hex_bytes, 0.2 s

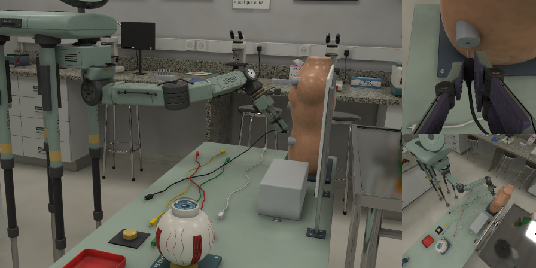R 340 402 1713, 61 77 -21, -33 0 -94, 12. Base. Camera 1294, 1 25 97, 100 -3 0

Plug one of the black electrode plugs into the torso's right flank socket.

82A7FC8227E27EB805FFC800800800
